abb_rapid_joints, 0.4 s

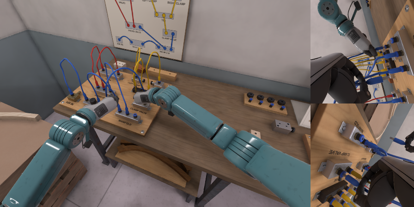R joints 49 10 -48 70 31 -33 -76, 669 -23 109, 90 -9 -43, 0 98 -19, 0, tips 19 38 107, 19 52 108, 7 46 62. L joints 21 21 -27 106 18 -29 -53, 590 127 162, 90 13 -41, -25 93 -27, 0, tips 18 -38 106, 19 -52 108, 7 -45 63. Torso joints 348. Base. Head -7 46. Camera 133 -10 585, 69 -9 -72, -13 -99 0
T_ROB_R: MoveAbsJ [48.9,9.8,-48.4,70.2,30.8,-33.4,-76.4], vmax, fine, tool0;
T_ROB_R: g_MoveTo 0.0;
T_ROB_R: Set_thumb [18.6,37.9,106.8];
T_ROB_R: Set_index [18.9,52.2,108.4];
T_ROB_R: Set_middle [6.8,45.7,62.0];
T_ROB_L: MoveAbsJ [21.4,21.5,-27.0,105.9,17.9,-28.9,-52.9], vmax, fine, tool0;
T_ROB_L: g_MoveTo 0.0;
T_ROB_L: Set_thumb [18.4,-37.7,106.2];
T_ROB_L: Set_index [19.1,-51.7,108.3];
T_ROB_L: Set_middle [6.7,-44.6,62.7];
Set_torso [347.8];
Set_base [0.0,0.0,0.0];
Set_head [-7.3,45.9];

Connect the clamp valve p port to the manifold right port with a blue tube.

T_ROB_R: MoveAbsJ [48.4,9.4,-49.4,67.2,31.4,-31.1,-77.5], vmax, fine, tool0;
T_ROB_R: g_MoveTo 0.3;
T_ROB_R: Set_thumb [20.6,60.0,90.7];
T_ROB_R: Set_index [24.0,31.7,91.3];
T_ROB_R: Set_middle [6.9,45.2,62.6];
T_ROB_L: MoveAbsJ [21.8,21.4,-27.1,105.5,18.1,-28.9,-52.9], vmax, fine, tool0;
T_ROB_L: g_MoveTo 0.3;
T_ROB_L: Set_thumb [21.7,-61.3,89.4];
T_ROB_L: Set_index [24.7,-29.5,89.2];
T_ROB_L: Set_middle [6.7,-44.7,62.7];
Set_base [0.2,-0.1,0.0];
